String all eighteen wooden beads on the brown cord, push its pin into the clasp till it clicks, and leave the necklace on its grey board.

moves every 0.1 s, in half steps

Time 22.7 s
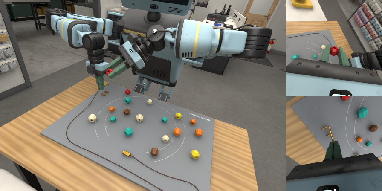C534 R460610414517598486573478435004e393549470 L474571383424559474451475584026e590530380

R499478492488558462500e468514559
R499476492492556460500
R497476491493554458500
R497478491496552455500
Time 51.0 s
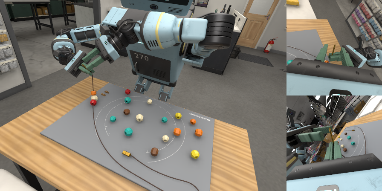C534 R454583401574500433449564443004e385581510 L450571399424560474452476584041e562525384

L569514543486520467500e527478505
L568534547484528457500e512490504
L562548548484536450500
L558554547485540448500
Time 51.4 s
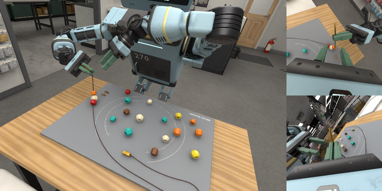C534 R454583401574500433449564443004e385581510 L465577408440577479466499594041e565520385

L558558547488542449500
L555558546491546452500
L554560544495546453500
L552560543500546453500
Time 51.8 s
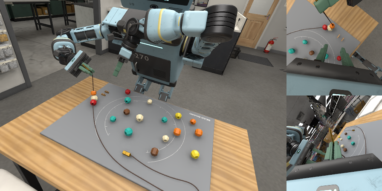C534 R454583401574500433449564443004e385581510 L477590418466593488502513599041e560521386

L549564542502550454500e460522500
L547568540506550457500
L543568535508544463500
L530560525506530476500
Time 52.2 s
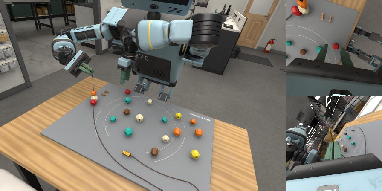C534 R454583401574500433449564443004e385581510 L488604427495600499540503592041e551528386

L516548515502514489500
L507528508
R500500500 L501510502
hold
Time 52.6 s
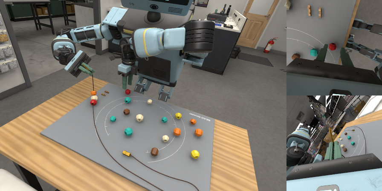C534 R454583401574500433449564443004e385581510 L490611429500600500545500589041e548532385

hold
L502520495500502500503
L505538490500504500500e500518494
L503540490500504500500e496520495
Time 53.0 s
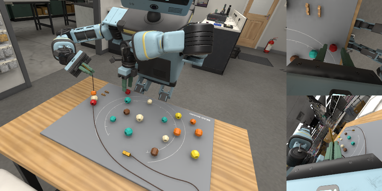C534 R454583401574500433449564443004e385581509 L490614428500600500546500589044e548534384

L501530496500504500500e495512498
L500520500e494508500
L501510502500500500460
L500504500500500500460
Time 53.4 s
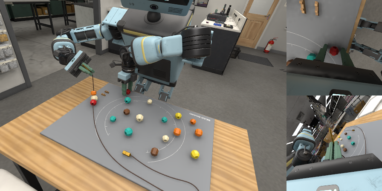C534 R454583401574500433449564443004e385581510 L490620427500600500548500588036e547536384

L500502500500500500464
L500500500
L500496500
L494472496501498502500
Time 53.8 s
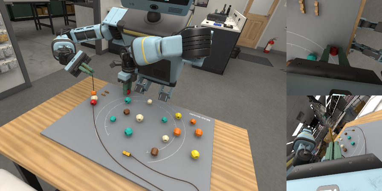C534 R454583401574500433449564443004e385581509 L490620427500600500548500588026e547536384

L487446488499494504500
L475426477495478517500
L460416468492462531500e539446507
L451414460493454539500e541448508
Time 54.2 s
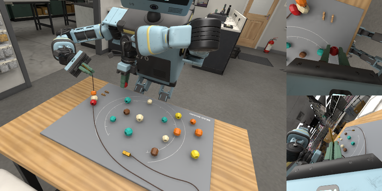C534 R454583401574500433449564443004e385581509 L485605422487599496533508594026e553528385

L446418458496452542500e541460506
L444422457501452542500e536472504
L442424453503454544500e531478504
L440426452506454547500e526486501
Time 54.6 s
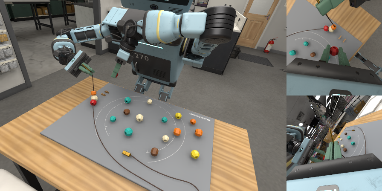C534 R454583401574500433449564443004e385581509 L473587413460591486494512599026e561521386

L437428451509456548500e521494499
L435432449513458548500e513502495
L430434449516462550500e504512492
L426442448518464549500e492522490
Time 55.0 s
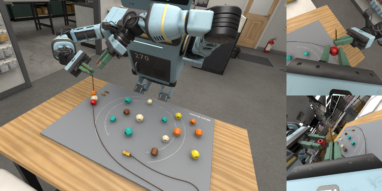C534 R454583401574500433449564443004e385581510 L458572402436573478461494592026e564521385

L423454447517470545500e479534489
L432480461511482530500e470528494
L448504474506492515500
L472512487
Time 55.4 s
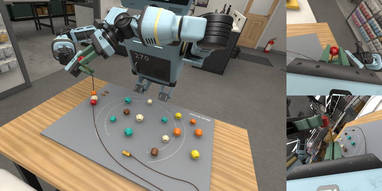C534 R454583401574500433449564443004e385581509 L444566394424559474451475584026e558527384

L490506495
hold
hold
hold
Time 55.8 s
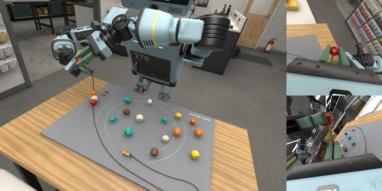C534 R454583401574500433449564443004e385581509 L442567393424559473451475584026e557528384

L499506503
L499508504
L505512507
L508514510
